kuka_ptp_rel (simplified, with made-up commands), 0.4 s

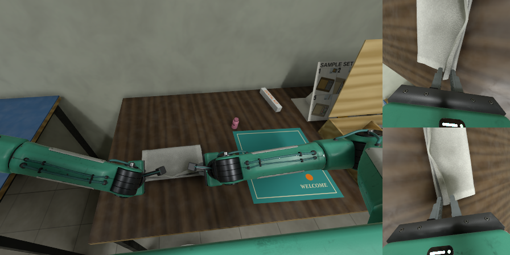R joints 60 42 -100 126 22 -65 4, 462 -84 53, 48 27 -84, 87 1 50, 20. L joints 80 38 -123 127 27 -74 20, 459 152 47, 49 1 -87, -87 1 -49, 20. Torso joints 699. Base. Head -6 49. Camera 134 -8 688, 66 -7 -75, -10 -100 0

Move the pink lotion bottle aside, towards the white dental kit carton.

R: PTP_REL {A1 3.07, A2 -3.15, A3 -0.07, A4 3.88, A5 6.07, A6 -6.61, A7 -2.19}
R: GRIP(36.0)
L: PTP_REL {A1 1.08, A2 1.82, A3 4.37, A4 0.21, A5 6.19, A6 -0.66, A7 6.36}
L: GRIP(42.9)
SET_torso({t1 1.9})
